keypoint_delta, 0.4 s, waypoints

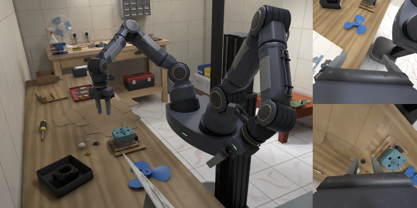R -275 501 1151, 0 100 0, 92 0 -40, 40. L 178 464 690, -46 76 45, 71 1 71, 110. Base. Camera 640, -2 38 92, 100 5 0

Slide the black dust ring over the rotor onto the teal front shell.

R454591438499499498499500498 L500500500501500500500500500 B500500500
